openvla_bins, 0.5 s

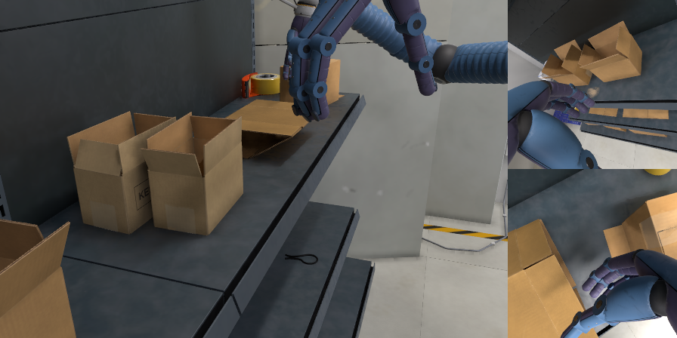R 99 -273 1316, -17 91 -37, -3 37 93, 56, tips 15 5 144, 23 76 142, 6 77 142, -10 78 137. L 109 -71 450, 2 92 39, 91 -18 37, 116, tips 15 27 139, 23 -111 142, 6 -111 142, -11 -111 137. Camera 1248, -2 -92 -39

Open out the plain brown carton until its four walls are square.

112 140 137 116 169 132 124 128 128 128 128 128 128 128 128 128 128 128 128 128 128 128 128 128 128 255 128 128 128 128 128 128 128 128 128 128 128 128
